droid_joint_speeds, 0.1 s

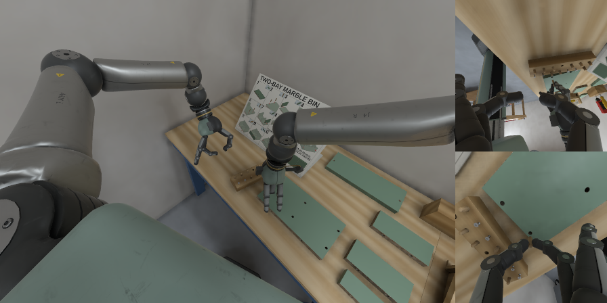R joints 106 1 -120 99 -59 11 -24, 461 30 62, 0 -1 -100, -86 -51 1, 3, tips 0 -12 144, 23 87 141, 0 8 146, -23 87 141. L joints 101 53 -115 90 -65 46 -97, 488 236 126, -31 -57 -76, 72 -66 21, 24, tips 0 22 129, 23 -102 129, 0 -20 131, -23 -103 129. Torso joints 715. Base. Camera 125 36 637, 57 27 -77, 43 -90 0

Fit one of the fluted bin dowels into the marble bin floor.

[-0.02, -0.01, -0.01, -0.02, 0.01, -0.01, -0.01, 1.00, 0.000, 0.000, 0.000, 0.000, 0.000, 0.000, 0.000, 0.000, 0.000, 0.000, 0.000, 0.000, 0.00, 0.00, 0.00, -0.01, 0.00, 0.00, 0.00, 0.81, 0.000, 0.000, 0.000, 0.000, 0.000, 0.000, 0.000, 0.000, 0.000, 0.000, 0.000, 0.000, 0.000, 0.000, 0.000, 0.00]
